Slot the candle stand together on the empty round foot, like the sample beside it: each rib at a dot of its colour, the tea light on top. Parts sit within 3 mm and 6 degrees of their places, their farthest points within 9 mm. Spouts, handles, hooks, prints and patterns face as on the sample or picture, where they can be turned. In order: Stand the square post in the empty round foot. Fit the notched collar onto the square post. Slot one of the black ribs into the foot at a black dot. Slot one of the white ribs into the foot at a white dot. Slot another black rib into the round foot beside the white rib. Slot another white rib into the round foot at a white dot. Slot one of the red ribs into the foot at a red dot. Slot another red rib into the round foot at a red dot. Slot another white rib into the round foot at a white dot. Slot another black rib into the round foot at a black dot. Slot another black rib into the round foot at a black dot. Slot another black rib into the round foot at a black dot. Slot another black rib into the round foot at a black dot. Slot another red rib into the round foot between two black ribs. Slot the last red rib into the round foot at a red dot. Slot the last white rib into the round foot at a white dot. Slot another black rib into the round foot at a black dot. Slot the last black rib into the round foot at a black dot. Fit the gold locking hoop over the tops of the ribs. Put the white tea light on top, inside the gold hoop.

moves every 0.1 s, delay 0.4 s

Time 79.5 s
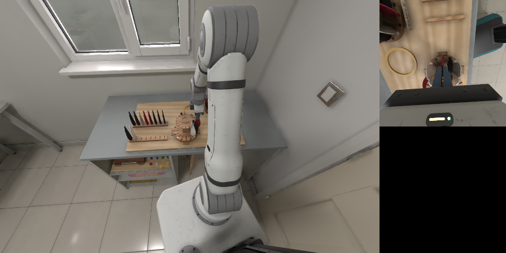C551 R511650387503600499508499400002e517523326 E480552

R498500500501500498500
R497500500501500497500
R497500500501500497500
R497500500500500497500
R497500500500500498500
hold
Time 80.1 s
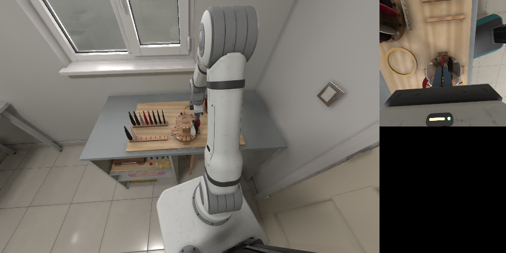C551 R511650387504600499508499400002e516523326 E480552

hold
hold
R496502499500500497500
R493504499500500494500
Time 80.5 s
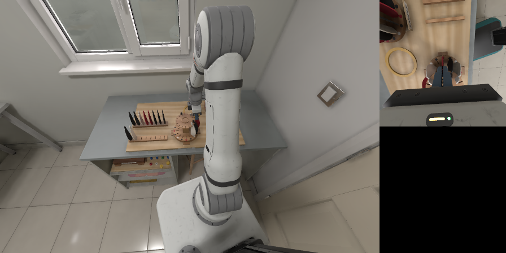C551 R510650387509600500507499400002e515523326 E480552

R492508499500500493500
R493510499500500494500
R495510499
R497508499500500499500
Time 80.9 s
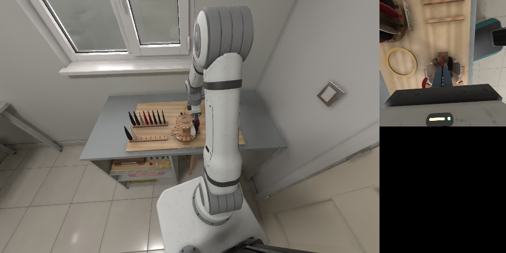C551 R509650387511599500508499400002e514523326 E480552

hold
hold
R500504500
R500501499
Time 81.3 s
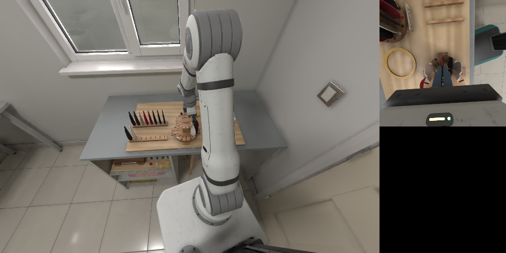C551 R507652387520598501508499400002e510525328 E480552

hold
hold
hold
hold
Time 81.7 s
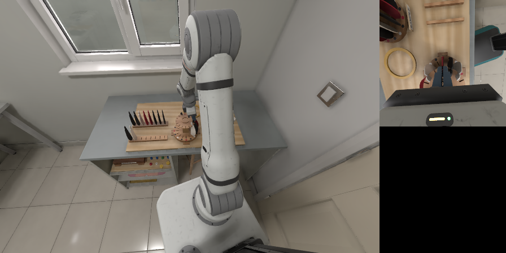C551 R507652387520598501508499400002e510525328 E480552

R499501500500500501510
R499501500500500501507
hold
hold
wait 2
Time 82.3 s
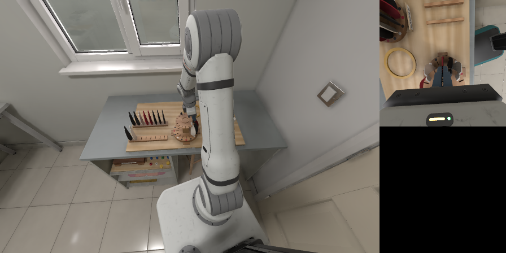C551 R507652387520598501508500400002e510525327 E480552

R500486500
R498473500500502500500
R483471497500509501500
R464480493500517502500
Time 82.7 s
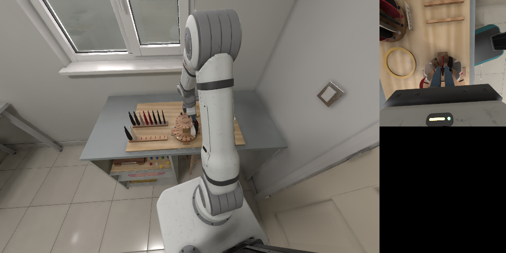C551 R507652387520598501508500400008e510525327 E480552

R449490492501523502500
R444496490501527502511
R442500489500529503500
R441501489500529503500
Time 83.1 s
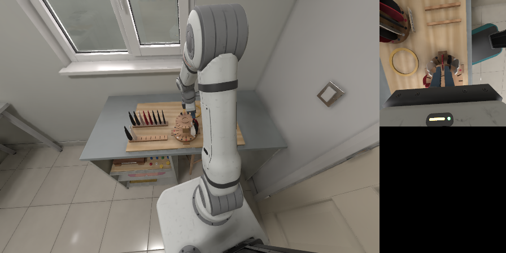C551 R504644386519598500502500400008e510522323 E480552

R440501490500529502500
R440501490499529502500
R441501490499528502500
R441501490499528501500
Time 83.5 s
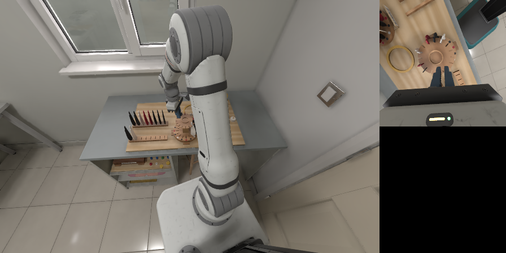C551 R482641382515599495466501406010e502523322 E480552

R441500489498529501500
R441500490498529500500
R441501490498529500500
R442501490497528500500
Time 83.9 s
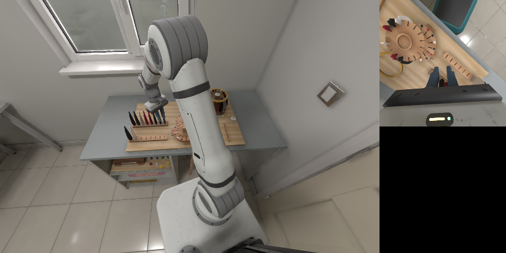C551 R457641378511599490431500427019e492527323 E480552

R449503491497525500500
R458507493497521499500
R472516495498514499500
R486523498499507500500
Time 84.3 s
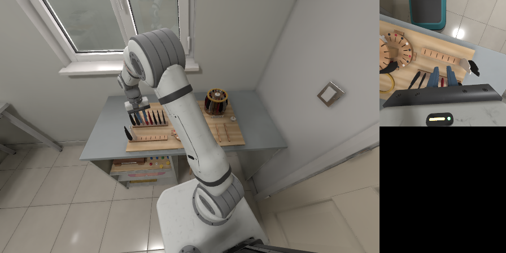C551 R433641374506599485408500461019e481533325 E480552

R498526500
R503523500500501501481
R503514500
hold
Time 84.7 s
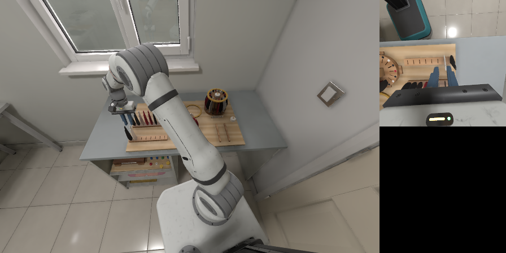C551 R415645371503598480400501490019e471541327 E480552

hold
R500500500
hold
hold
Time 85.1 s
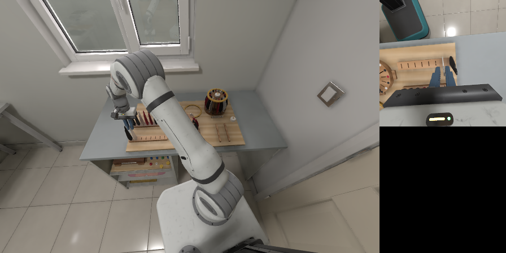C551 R415654370502598479400500493007e469544330 E480552

hold
R500490500
R501480500
R509471499501503500500
R519470498502508499500
R535479496503514498500
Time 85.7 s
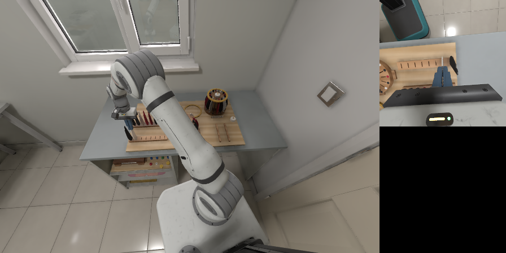C551 R415654371502598480400500493002e469544330 E480552

R548492494504518497500
R555499494504520497500
R555500494504521497500
R554501494505521498500
